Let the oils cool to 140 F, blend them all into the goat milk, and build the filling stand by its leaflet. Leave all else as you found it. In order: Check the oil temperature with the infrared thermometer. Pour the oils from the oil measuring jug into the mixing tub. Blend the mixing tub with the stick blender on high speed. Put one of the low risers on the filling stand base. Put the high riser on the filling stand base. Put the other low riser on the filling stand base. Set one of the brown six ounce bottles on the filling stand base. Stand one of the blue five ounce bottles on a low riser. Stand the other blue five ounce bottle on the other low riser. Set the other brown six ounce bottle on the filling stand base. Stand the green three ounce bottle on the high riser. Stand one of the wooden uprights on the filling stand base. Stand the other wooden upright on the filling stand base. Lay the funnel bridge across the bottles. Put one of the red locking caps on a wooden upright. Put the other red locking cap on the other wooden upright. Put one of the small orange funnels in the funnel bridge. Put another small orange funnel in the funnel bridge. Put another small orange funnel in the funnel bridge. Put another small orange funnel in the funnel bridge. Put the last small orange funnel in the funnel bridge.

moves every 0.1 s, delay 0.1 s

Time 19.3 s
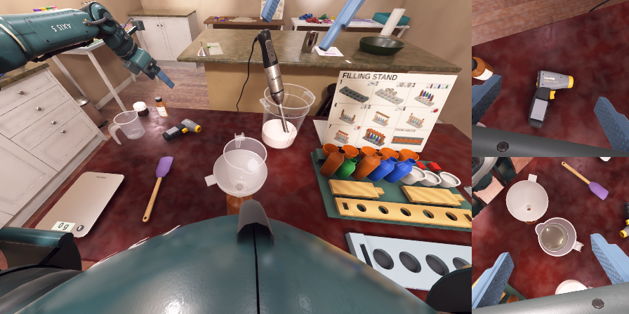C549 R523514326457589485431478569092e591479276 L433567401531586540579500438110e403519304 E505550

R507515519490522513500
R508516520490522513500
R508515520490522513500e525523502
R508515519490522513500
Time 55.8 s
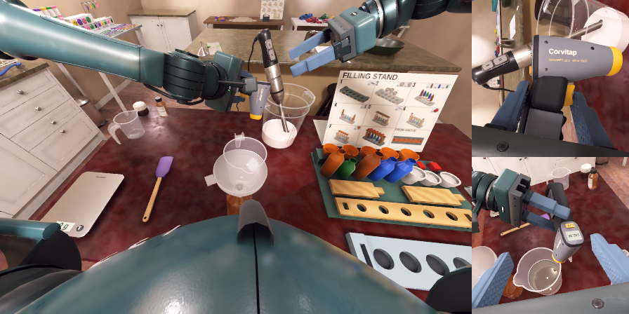C549 R532532349417554515518500598092e614500275 L509552358551544574470590467050e411503302 E505550

hold
hold
hold
hold
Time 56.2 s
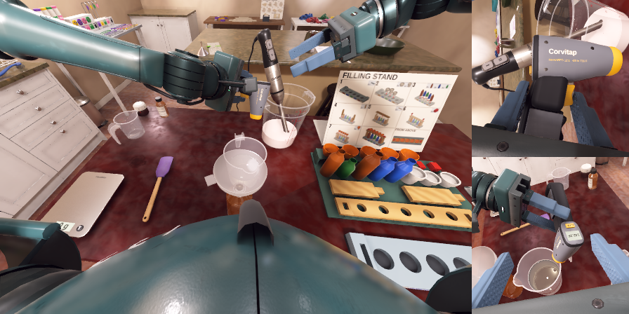C549 R532532349417554515518500598092e614500275 L509552358551544574470590467050e411503302 E505550

hold
hold
hold
hold
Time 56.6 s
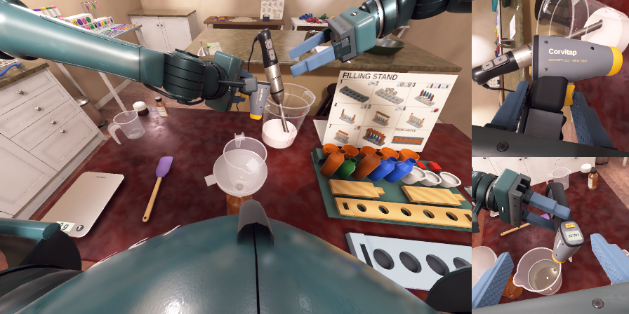C549 R532532349417554515518500598092e614500275 L509552358551544574470590467050e411503302 E505550

hold
hold
hold
hold
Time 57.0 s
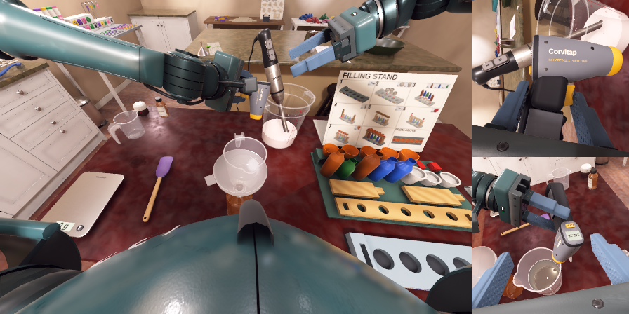C549 R532532349417554515518500598092e614500275 L509552358551544574470590467050e411503302 E505550

hold
hold
hold
hold
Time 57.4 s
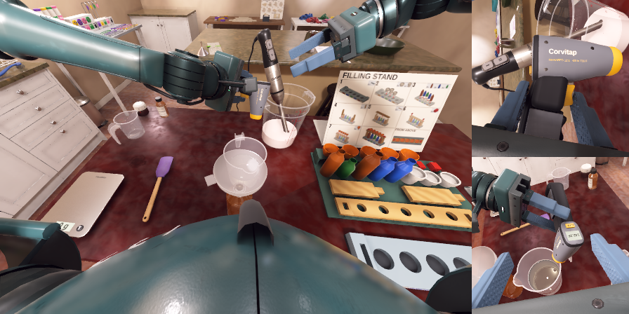C549 R532532349417554515518500598092e614500275 L509552358551544574470590467050e411503302 E505550

hold
hold
hold
hold
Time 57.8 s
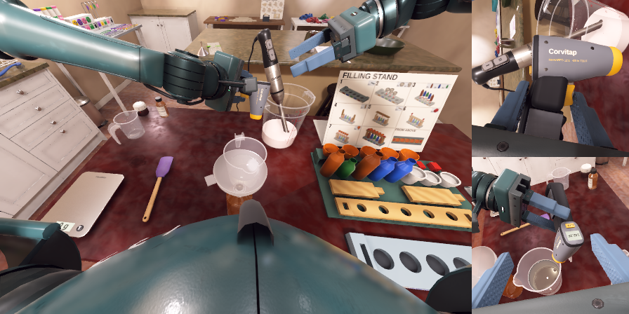C549 R532532349417554515518500598092e614500275 L509552358551544574470590467050e411503302 E505550

hold
hold
hold
hold
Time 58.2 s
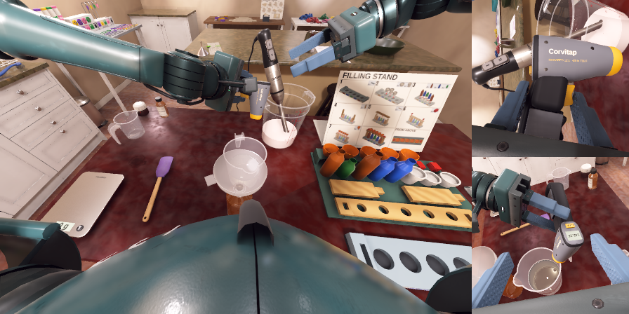C549 R532532349417554515518500598092e614500275 L509552358551544574470590467050e411503302 E505550

hold
hold
hold
hold
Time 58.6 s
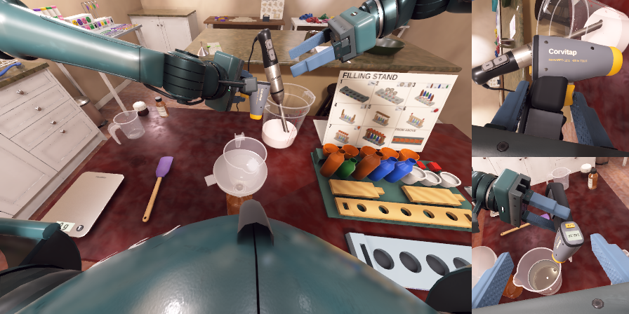C549 R532532349417554515518500598092e614500275 L509552358551544574470590467050e411503302 E505550

hold
hold
hold
hold
